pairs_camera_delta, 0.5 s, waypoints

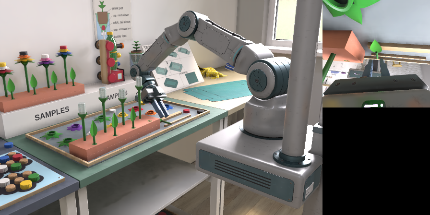R 10 29 1374, 47 82 -33, 65 -6 76, 20. Base. Camera 1267, -1 -95 -30

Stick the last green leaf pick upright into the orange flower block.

position x=+1 y=+23 z=+6 rotation rx=-0.4 ry=+0.4 rz=+0.5 | base forward=+0 left=+0 turn_left=+0.0
